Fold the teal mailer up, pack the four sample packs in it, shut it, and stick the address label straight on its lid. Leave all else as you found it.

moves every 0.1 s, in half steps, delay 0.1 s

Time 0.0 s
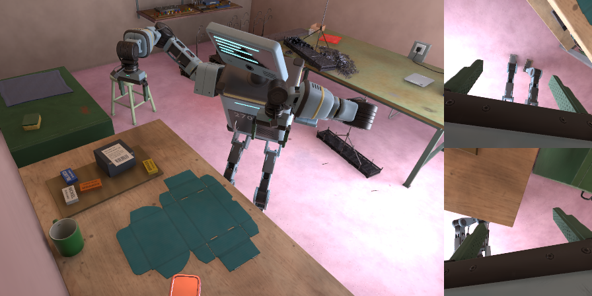C538 R415675558500600499407500536110e436630631 L558678485500600500407500536110e633638479

hold
R500494500e495504502 L500494500e496512492
R502482501e486506504 L500480500e488526481
R500466500e482498504 L500466500e481524476
R500452500e484484503 L499452502498500499500e477512481
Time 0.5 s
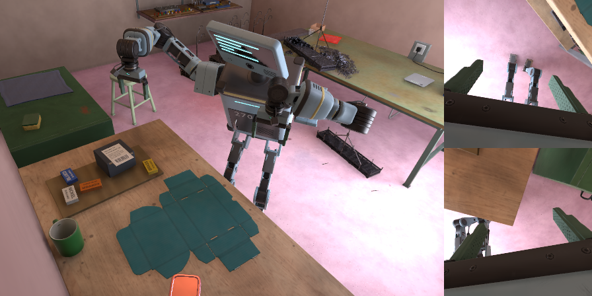C538 R415671558500600499407500536110e434630631 L558674485500600500407500535110e631642476

R500442500498500499500e487476500 L499442502e475502487
R499450502e491472501 L502450501e481494494
R499458502e491470501 L500458500e488486498
R500458500e492468499 L500458500e489482501
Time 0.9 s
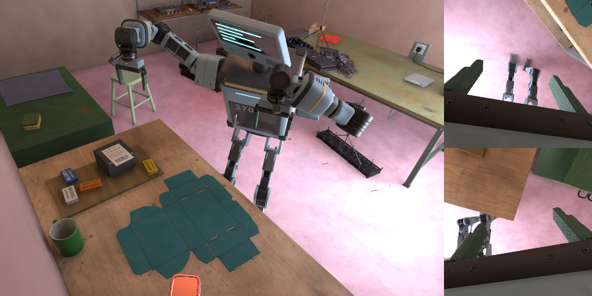C538 R415660558500600498407501536110e432624632 L558663485500600499406500535110e626640475

R501458498e492466497 L500458500e492476504
R501464498e492466497 L500464500e498472506
R501476498502500501500e490472499 L498478499e504470508
R499494497e491488497 L499494497502500501500
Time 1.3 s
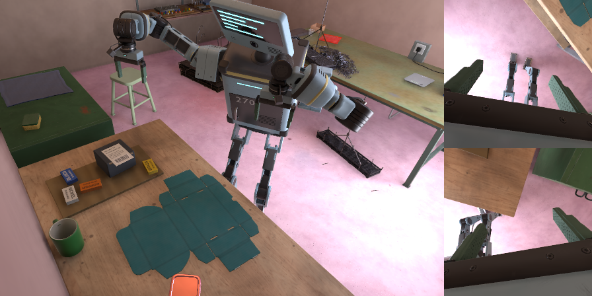C538 R416652558500600498407500536110e430617631 L558655485500600499406500535110e626634476

Re495502496 L499504497
hold
R500496500500500500500
R501496503
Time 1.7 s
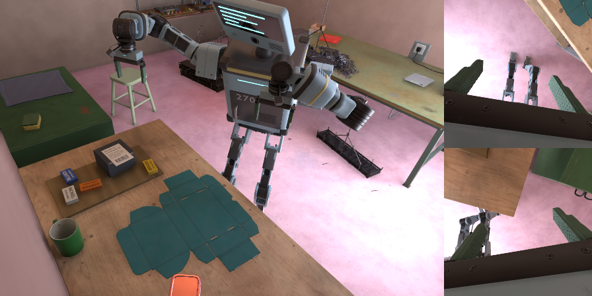C538 R415653557500600499407500536110e430617631 L558655485500600500406499535110e626635476

hold
B500502499
B500505496
B500508493
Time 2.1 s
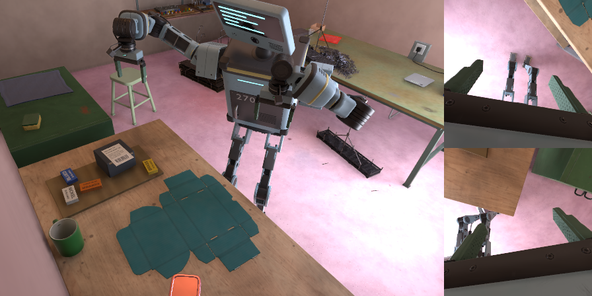C538 R416653558500600499407500537110e431617631 L558655485500600500407500536110e626634475

B501512490
B501516488
B501519485
L503500499 B501522483
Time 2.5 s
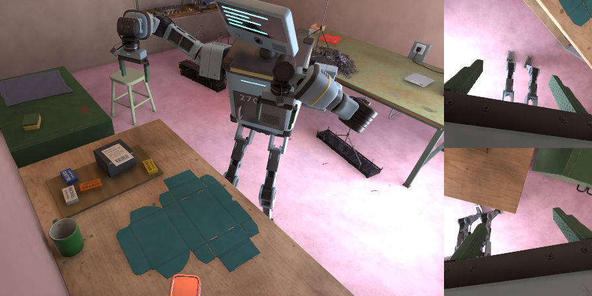C538 R420653561500600499408500540110e438617633 L560655482500600500408500539110e628634470

B502524480
B502527478
B502530476
B502532474
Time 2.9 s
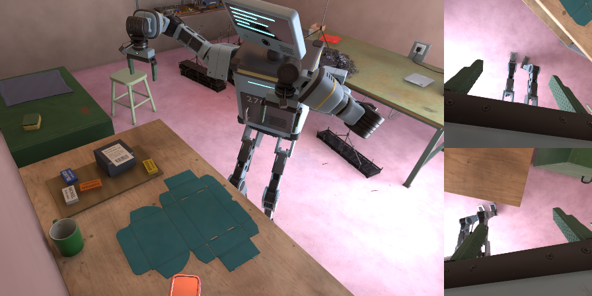C538 R429653565500600499411500546110e451617636 L563655478500600500411500545110e630634462

B502534473
B502535472
B502537470
B503538469
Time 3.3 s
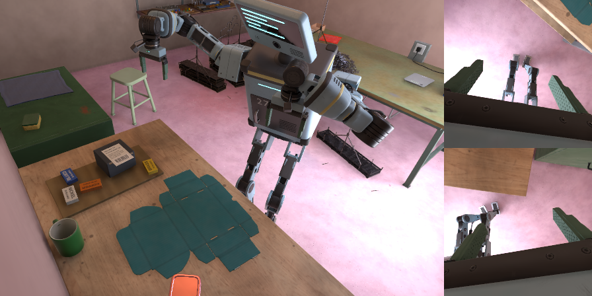C538 R441653570500600499415500553110e469617639 L567655472500600500415500552110e632634450

B503539469
B503539469
B503539468
B503539468
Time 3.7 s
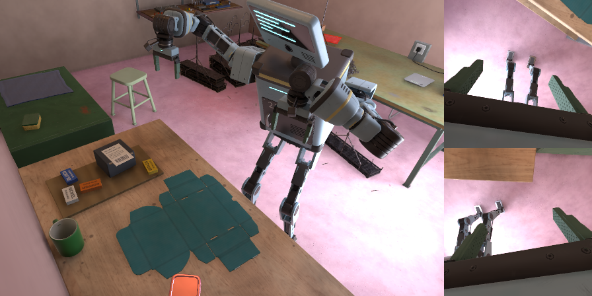C538 R455652574499600499421500561110e489617641 L571655464500600500420500560110e634634436

B502539469
B502538470
B503536471
B503535472
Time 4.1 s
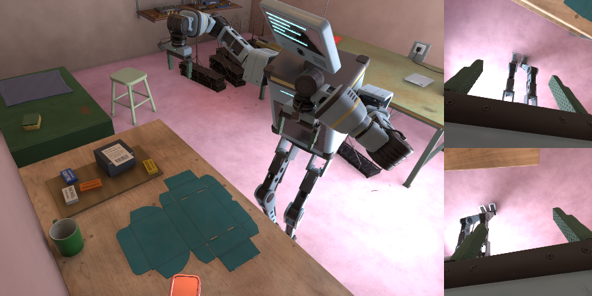C538 R468652577499600499427500568110e508617640 L574655457500600500426499567110e634634423

B502533473
B502531474
B502529476
B501527479
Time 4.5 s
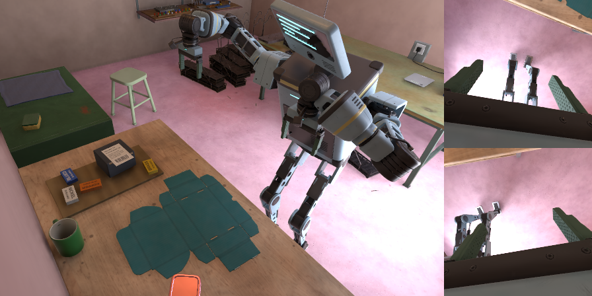C538 R480652579499600499432500574110e525617638 L576655451500600500431499573110e633634413

B501524481
B501521483
B501518486
B501515488
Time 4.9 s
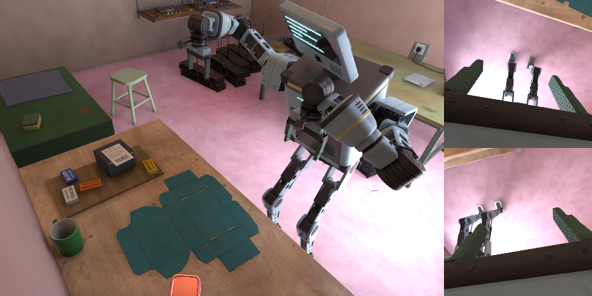C538 R488652579499600499436500577110e536617636 L577655446500600500435499576110e632634405

B501511491
B501508494
B500504497
hold
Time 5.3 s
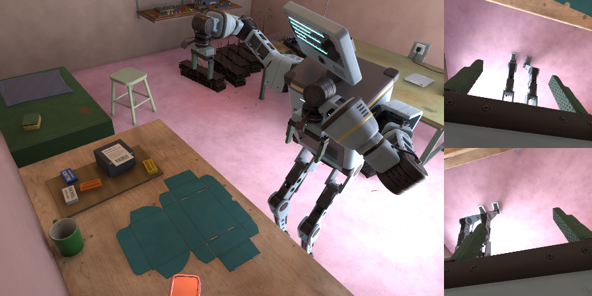C538 R491652579499600499438500578110e540617635 L577655444500600500437499578110e631634402

hold
hold
hold
hold
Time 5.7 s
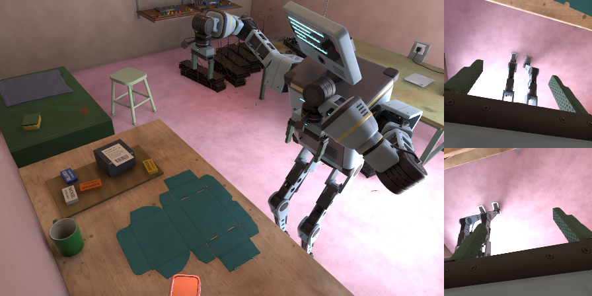C538 R490652579499600499438500578110e540617635 L577655445500600500437500578110e631634403

hold
R497508497497502501500
R492522491493506502500
R487540483489510502500e495526509
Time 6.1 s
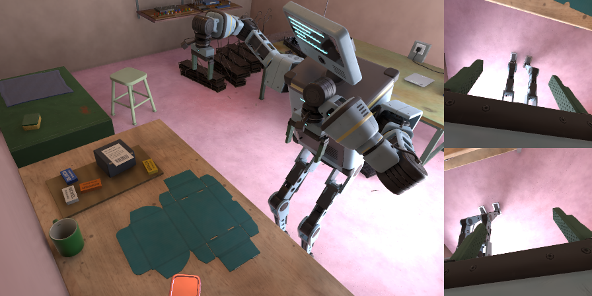C538 R490654578499600497439502579110e539619636 L577655445500600500437499578110e631634403

R484554471482514502500e494536513
R483568458476518502500e489546513
R485578444472520503500
R489584427468520502500
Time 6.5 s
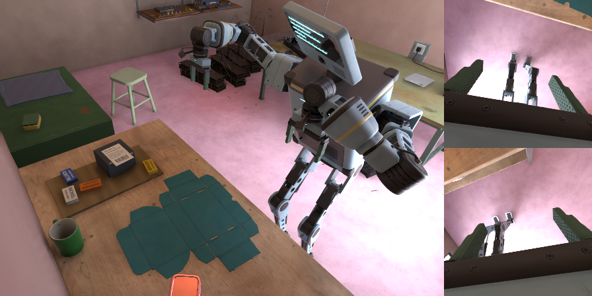C538 R486668570496598481449514585110e537629638 L577655445500600500437499578110e631634403

R498584406462520500500e478574503
R509580389457518496500e477576499
R523570372454516493500e472576488
R540558359451514489500
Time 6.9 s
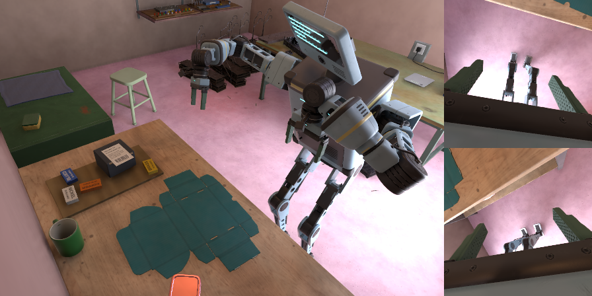C538 R488685546495588453462542583110e531645638 L577655445500600500437500578110e631635403

R557540353450510485500e469572474
R572524353450506481500e469570466
R582504359453502477500e468556464
R593494376456500474500e471552456
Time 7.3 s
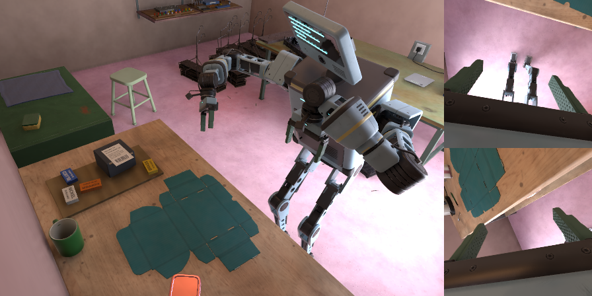C538 R503691516503566425474573564110e524660630 L577655445500600500437500578110e631634403

R595482391460496476500e474544459
R593474409464494477500e478534461
R584472429469492479500e481526464
R571476448477492481500e484522471
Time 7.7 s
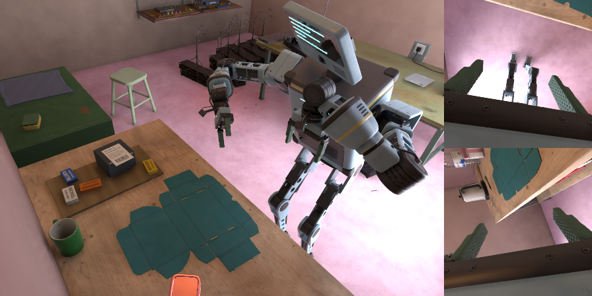C538 R522686496516543411487590541110e519668621 L577655445500600500437500578110e631634403

R552480465484494486500e489514477
R532488481491496490500e494510487
R513494492e497504497
hold
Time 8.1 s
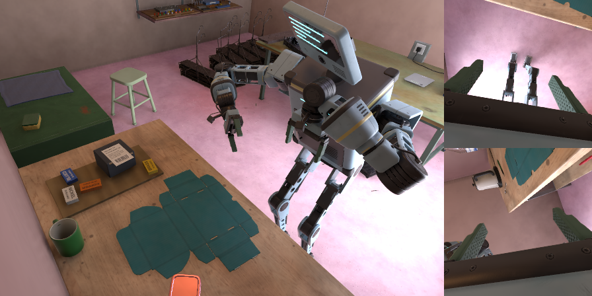C538 R530684491522534409492594533110e517670618 L577655445500600500437500578110e631635402

hold
hold
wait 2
L497502503502500501500
L493506508506500500500
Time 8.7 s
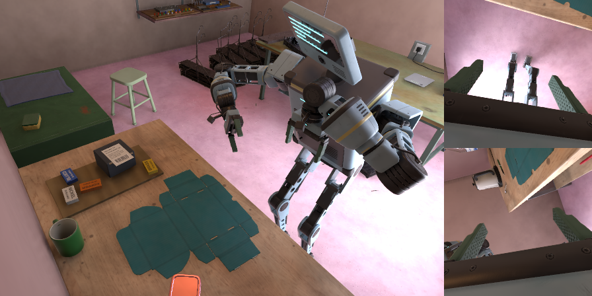C538 R530683491522534409492594533110e517670618 L577655445499600501437499578110e631635403

L491508514508498501500
L487510519512498502500e498506499
L483512524516498501500e500500500
L480514527518496502500e496508501
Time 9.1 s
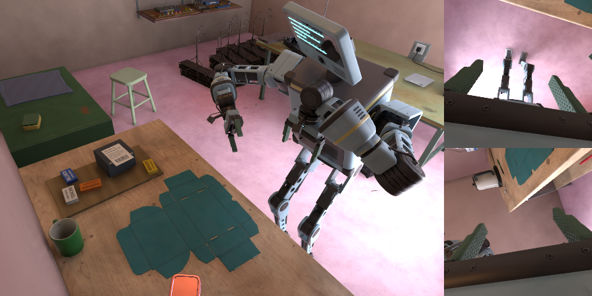C538 R530684491522534409492594534110e517670618 L574658449499600510436492576110e630636403

L476514532520494503500e494514500
L472518537525494502500e494516500
L469516542529492502500e494516500
L465514545531490502500e493512502
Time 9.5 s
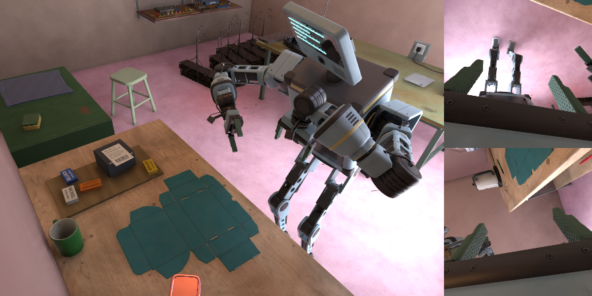C538 R530683491522534409492594533110e517670618 L568661457496596527433478570110e629639403

L463516546533488503500e494520500
L460512548537486502500e494522500
L456512548540484501500e491524501
L450506548540480501500e490520503
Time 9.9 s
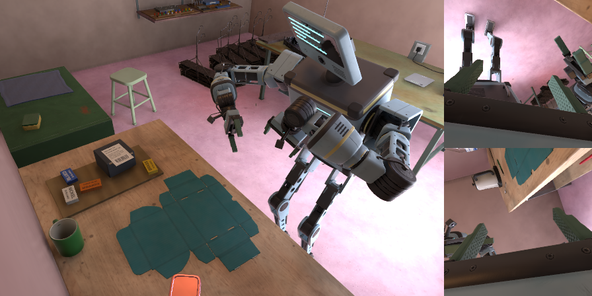C538 R530683491522534409492594533110e517670618 L560664467491586551426460555110e627643403

L445506549542478502500e490524503
L441502543544474500500e490526503
L436498537545470499500e490528503
L429494533547468497500e490526505
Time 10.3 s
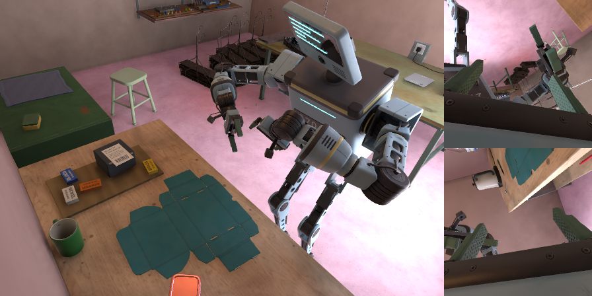C538 R530684491522534409492594534110e517670618 L547664477479566573419447524110e625648404

L427490528549464493500e490528505
L422484518551460492500e490526505
L418482510553456487500e489526507
L417472501556454483500e489522509
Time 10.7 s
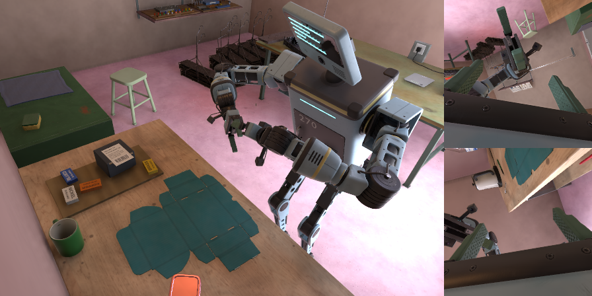C538 R530683491522534409492594533110e517670618 L530661481460538583414453480110e622654406

L414468492562452479500e486520510
L412464480567452472500e483518511
L413458470572450468500e481514512
L414452462580450464500e483510513
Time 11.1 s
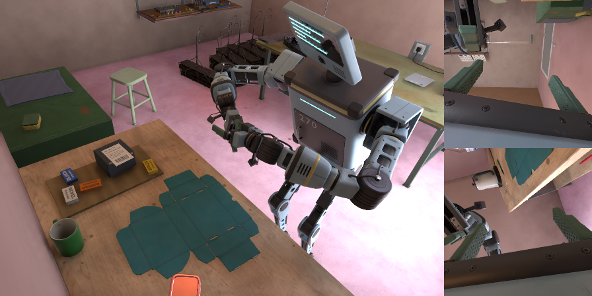C538 R530684491522534409492594534110e517670618 L511654477435509575424491436110e618657408

L417452452588452460500
L422458444593456458500
L427466435597458459500
L435474431600458460500
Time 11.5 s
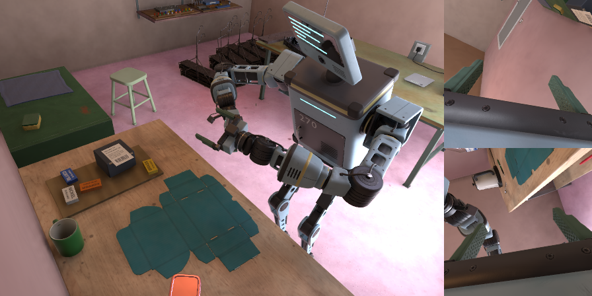C538 R530683491522534409492594533110e517670618 L494645465413490548456558432110e614658412

L443488432602460461500
L451500433601462465500e476496519
L459514435600462467500e476490519
L468524438597462470500e479492518
